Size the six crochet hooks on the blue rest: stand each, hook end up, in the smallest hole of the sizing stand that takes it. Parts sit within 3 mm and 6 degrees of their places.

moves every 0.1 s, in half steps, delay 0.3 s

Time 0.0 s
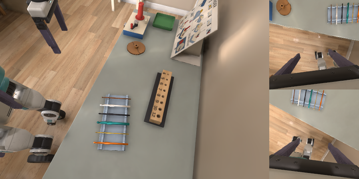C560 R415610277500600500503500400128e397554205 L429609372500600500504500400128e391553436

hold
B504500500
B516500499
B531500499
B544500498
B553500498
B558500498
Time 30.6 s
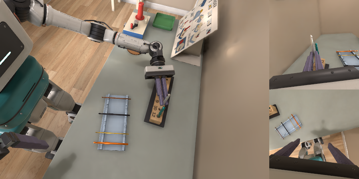C560 R434607253506599508433510427128e392559185 L541636311511524404401500488009e462618399

hold
hold
hold
hold
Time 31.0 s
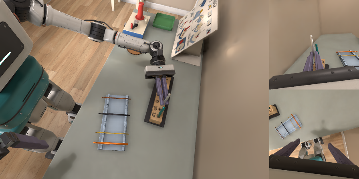C560 R434607253506599508433510427128e392559185 L541635310511524404401500489009e462618398

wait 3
L498506500
L498512502
L500514502
L500512500
L500512500
L500510500
hold
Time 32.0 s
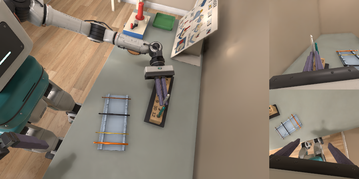C560 R434607253506599508433510427128e392559185 L541637311511524404401500489009e461618398

hold
hold
L500514500
L500528500
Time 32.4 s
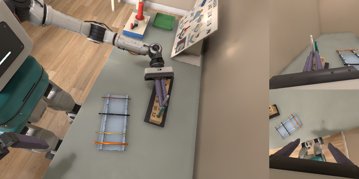C560 R434607253506599508433510427128e392559185 L541639311511524404401500489009e461619397

L500534500
L500534500
L500526500
L500516500500500500510
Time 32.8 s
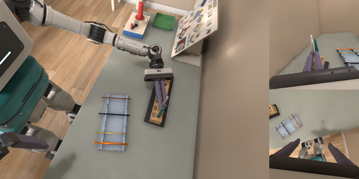C560 R434607253506599508433510427128e392559185 L541642311511524404401500489009e461620396

L500508500
hold
hold
hold
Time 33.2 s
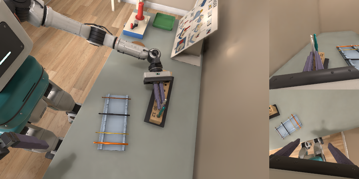C560 R434607253506599508433510427128e392559185 L541648311511524403401500489009e461621394

hold
hold
hold
hold
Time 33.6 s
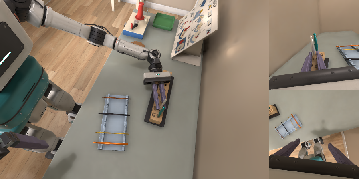C560 R434607253506599508433510427128e392559185 L541648310511524403401500489019e461621394

L499496512
L497494526
R500500500 L493490543
L490486555502500500500
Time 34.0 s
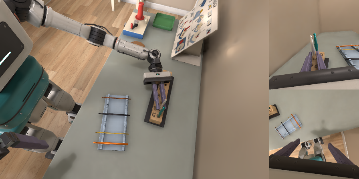C560 R434607253506599508433510427128e392559185 L541648310511524404401500489019e461621394

L487484550505504497500
L485484534508508493500
L478486508513514488500
L472488486518520483500
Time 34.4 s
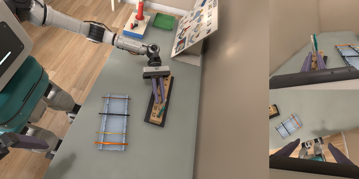C560 R434607253506599508433510427128e392559185 L539646319511525404401500488019e459620401

L471488475520522482500
L472490469520522482500
L470490469520522482500e514486491
L470488469521522480500
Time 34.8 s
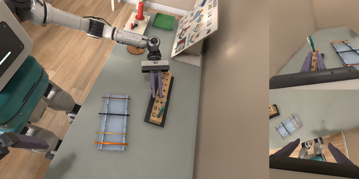C560 R434607253506599508433510427128e392559185 L535643322504533406400509499019e459617405

L470490469523522480500
L470490469523522480500
L470488469520524482500
L472488469520522482500
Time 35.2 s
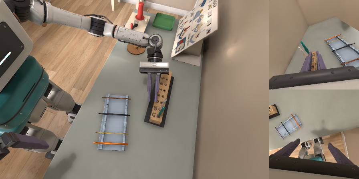C560 R434607253506599508433510427128e392559185 L528640315495547412404523517019e462614404

L472490469523522480500
L470492469523522480506
L470498469520522482500
L469504471520522482500
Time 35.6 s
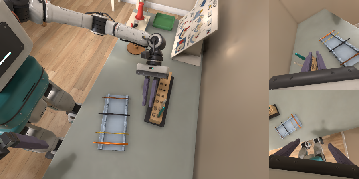C560 R434607253506599508433510427128e392559185 L522638309489562422413532537019e466609401

L469508471523522480500
L471512471523522480500
L472514469520522482500
L471514471520522482500
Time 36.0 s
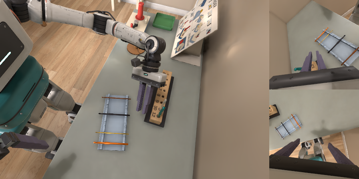C560 R434607253506599508433510427128e392559185 L515638302488575435426537557022e470604396

L469516471523522480500
L469514471523522480500
L472514469520522482500
L472514469520522482500
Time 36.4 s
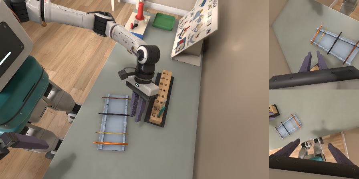C560 R434607253506599508433510427128e392559185 L509641296490586450443536574025e473600389

L471514471523522480500
L471514471523522480500
L471514471521522480500
L469514471521522480500
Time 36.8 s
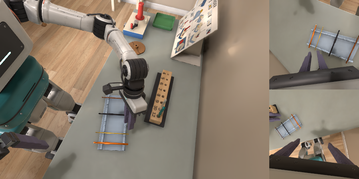C560 R434607253506599508433510427128e392559185 L502644290497594466461530587025e475597380

L471514471520522482500
L472514469520522482500
L473514472523522480500
L473516472520520482500
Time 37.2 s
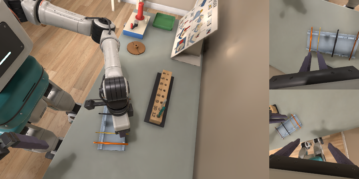C560 R434607253506599508433510427128e392559185 L496647283507598482481519596025e475593368

L478520477515516487500
L485520484510512490500
L493518492
L497514497502502498500
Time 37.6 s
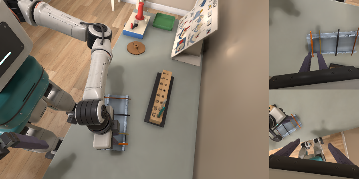C560 R434607253506599508433510427128e392559185 L490650277520598495499505600025e473590355

hold
L500502500
hold
hold
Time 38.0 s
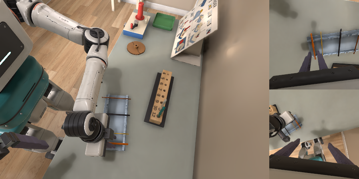C560 R434607253506599508433510427128e392559185 L488654275524597499504500600025e471591351

hold
L500520500
L500540500
L500542500
L500532500498500500500
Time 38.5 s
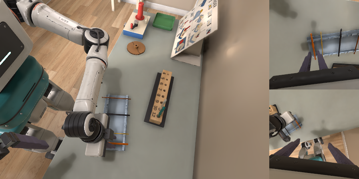C560 R434607253506599508433510427128e392559185 L488655275524597499505500600025e471591351

L500520500
L500512500
L500504500
hold
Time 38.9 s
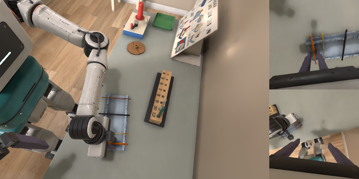C560 R434607253506599508433510427128e392559185 L488663275524597499505500600025e471595351

L500500500500500500475
hold
hold
hold
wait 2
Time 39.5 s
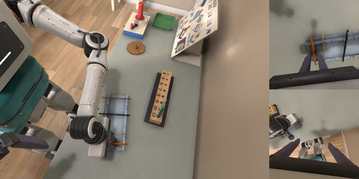C560 R434607253506599508433510427128e392559185 L488664275524597499505500600025e470595351

hold
hold
L500488500
L502474502500498502500
L507460508495494505500
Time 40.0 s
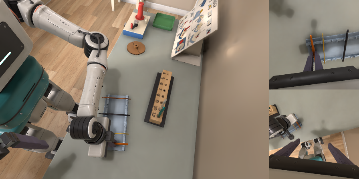C560 R434607253506599508433510427128e392559185 L488664275524597499505500600007e470595351

L514454513490490508500
L522456521485486511500
L529460527483480515500
L531464529478478518500
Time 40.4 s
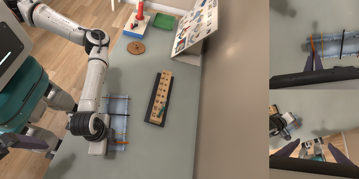C560 R434607253506599508433510427128e392559185 L489657276522597497502503600007e471593353

L533466529477476520500
L535466530477476520500
L535466530477476520500
L532468531477476520500
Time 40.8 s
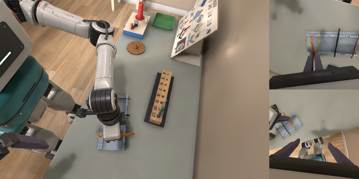C560 R434607253506599508433510427128e392559185 L495649282512598485486517598007e475592364

L533468529478478518500
L535470530476478517500
L535474530478476518500
L532482531477476520500
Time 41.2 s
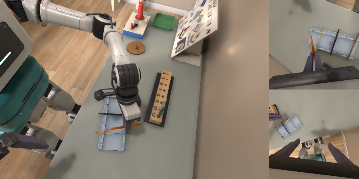C560 R434607253506599508433510427128e392559185 L502641288501595469465529589007e476594376

L532490531477476520500
L532494531476476517500
L535494530476476517500
L535494530478476518500
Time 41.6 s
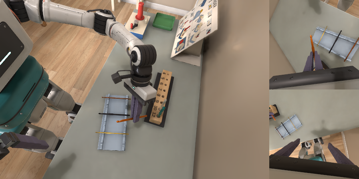C560 R434607253506599508433510427128e392559185 L510636295495588453445537575007e474596387

L533496529477478520500
L532494531477478520500
L534494532476476517500
L534494532476476517500
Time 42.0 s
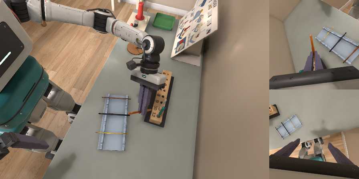C560 R434607253506599508433510427128e392559185 L517635301493578437428539557007e471601395

L534494532478476518500
L535494530478476518500
L535494530478476518500
L534496532475476519500
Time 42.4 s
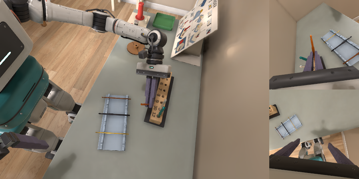C560 R434607253506599508433510427128e392559185 L525634308495564423414536536007e468605401

L534494532475476519500
L534494532478476518500
L534494532478476518500e485524505
L534494532476476517500
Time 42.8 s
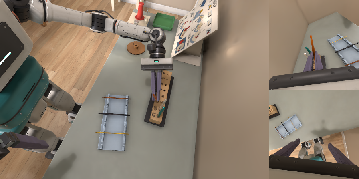C560 R434607253506599508433510427128e392559185 L532633315502550413405527514007e464609405

L533496529476478517500
L532496531478478518500
L531498527480480516500
L522506521487484512500
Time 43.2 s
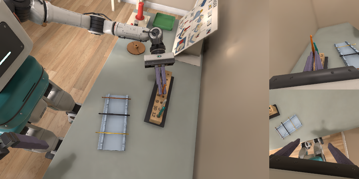C560 R434607253506599508433510427128e392559185 L540631322512535407401514492007e461614407

L514514511492490507500
L507520506495496503500
L502522500
L500516500
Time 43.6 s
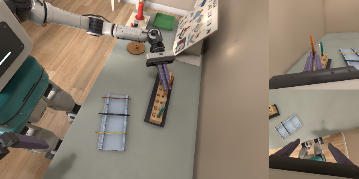C560 R434607253506599508433510427128e392559185 L546632327521525406402501478007e458617408

L500510500
hold
hold
hold
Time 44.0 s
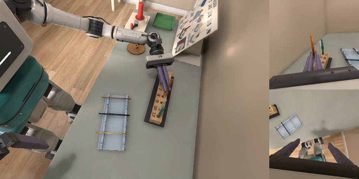C560 R434607253506599508433510427128e392559185 L546636328522524405403500478007e458618407

L500504500
L500508502
L498510500
L498510500
L500510500
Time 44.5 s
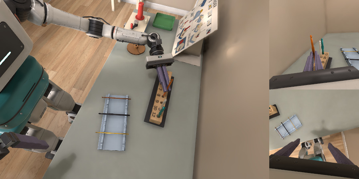C560 R434607253506599508433510427128e392559185 L546636328522524405403500478007e458619406

L500510500
hold
hold
hold
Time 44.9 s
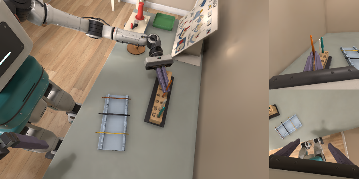C560 R434607253506599508433510427128e392559185 L546638328522524405403500478007e458619406

L500514500
L500528500
L498534500
L498534500
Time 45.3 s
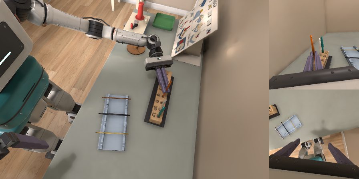C560 R434607253506599508433510427128e392559185 L546639328522524405403500478007e458620406

L498528500
L498518500500500502510
L498510500
hold
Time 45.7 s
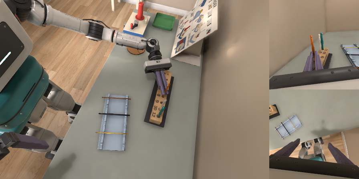C560 R434607253506599508433510427128e392559185 L546646328522524405403500477007e458621403

hold
L502498500
hold
hold
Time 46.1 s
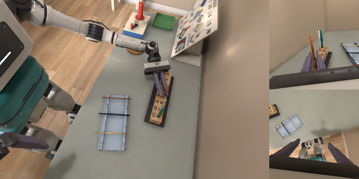C560 R434607253506599508433510427128e392559185 L546649328522524405403500477017e457622402

hold
hold
L497494512
L493490523
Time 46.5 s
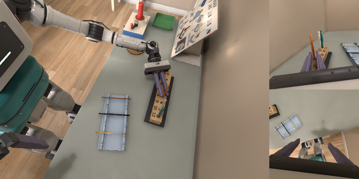C560 R434607253506599508433510427128e392559185 L546648328522524405403500478017e458621402

L490486539502500498500
L485482544503504497500
L478482534508508493500
L474486515514514491500
